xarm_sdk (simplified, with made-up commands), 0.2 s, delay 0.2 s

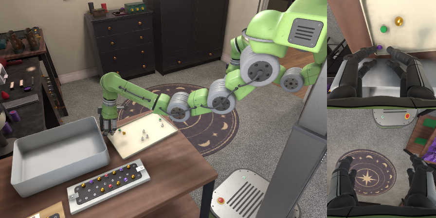R 362 -141 61, 0 0 -100, 0 100 0, 126, tips 18 -74 147, 18 74 147, -18 74 147, -18 -74 147. L 556 567 33, 6 25 -97, -97 24 0, 22, tips 19 19 147, 18 -19 147, -18 -19 147, -18 19 147. Base. Camera -209 836 705, 63 -51 -59, -65 -76 -4
right.set_servo_cartesian([362.1, -141.0, 61.2, -180.0, 0.1, 180.0])
right.set_gripper_position(850)
right.move_thumb(18.4, -73.8, 146.7)
right.move_index(18.4, 73.6, 146.7)
right.move_middle(-18.4, 73.6, 146.7)
right.move_ring(-18.4, -73.6, 146.7)
left.set_servo_cartesian([556.0, 567.1, 33.2, -180.0, 14.9, -103.7])
left.set_gripper_position(145)
left.move_thumb(18.7, 18.7, 146.9)
left.move_index(18.4, -18.8, 146.7)
left.move_middle(-18.4, -18.7, 146.7)
left.move_ring(-18.4, 18.9, 146.6)
base.move(0.0, 0.0, 0.0)

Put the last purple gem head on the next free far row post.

right.set_servo_cartesian([361.8, -141.1, 61.2, -180.0, 0.1, 180.0])
left.set_servo_cartesian([542.6, 570.9, 32.9, -180.0, 14.9, -103.6])
left.set_gripper_position(147)
left.move_thumb(18.6, 18.8, 147.2)
left.move_index(18.4, -18.6, 146.6)
left.move_middle(-18.4, -18.4, 146.8)
left.move_ring(-18.4, 18.2, 147.1)
